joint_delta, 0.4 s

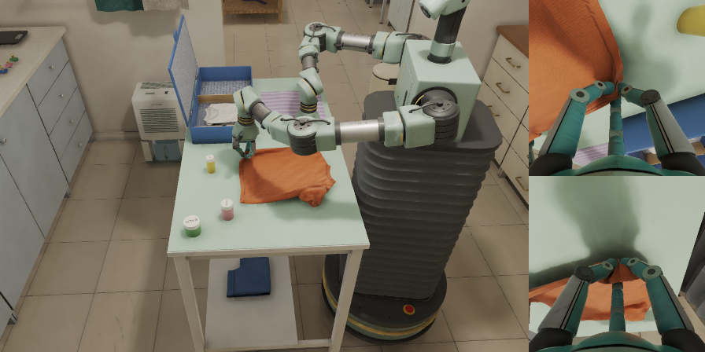R joints 89 23 -103 116 111 -92 -26, 402 -51 895, -1 3 -100, -85 53 2, 5, tips 0 -7 148, 9 7 148, -10 8 148. L joints 79 7 -83 58 109 -101 -81, 621 22 888, 6 -6 -100, 95 30 4, 4, tips 0 7 148, 10 -6 147, -7 -7 148. Torso joints 378. Base. Camera 397 1230 1855, 9 -74 -66, -99 -12 -1

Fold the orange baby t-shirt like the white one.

R470502492491464508493495t500512494i488491492m514491492 L500500500500500500500496t500489494i490507494m513510492 B500500500
